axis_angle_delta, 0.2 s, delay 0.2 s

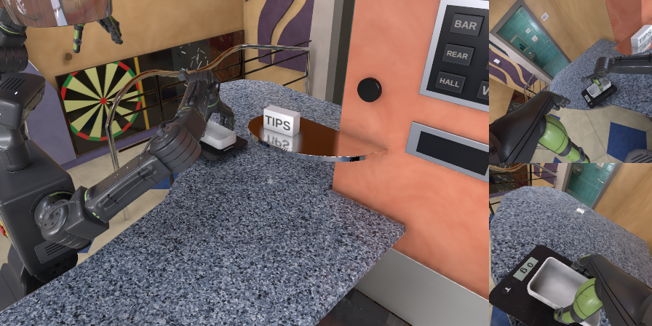R 567 -123 64, -14 21 -97, 99 7 -13, 76, tips 16 1 125, 21 91 125, 4 92 125, -12 91 121, -28 90 109. L 296 -11 380, 0 0 -100, -100 0 0, 96, tips 15 12 123, 21 -106 124, 4 -106 125, -13 -107 122, -28 -104 102. Camera -133 -1010 637, 58 62 -53, 72 -70 -2

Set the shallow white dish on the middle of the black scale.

right position: 0.8 0.5 -1.6; rotation: -0.81 0.36 0.47 0.1; gripper: 6.0; thumb: -0.2 2.5 -0.1; index: 0.0 -1.2 0.1; middle: 0.0 -0.5 0.0; ring: 0.0 -0.4 0.0; little: 0.2 -0.3 0.1
left position: 0.0 0.0 0.0; rotation: -0.81 -0.59 -0.01 0.1
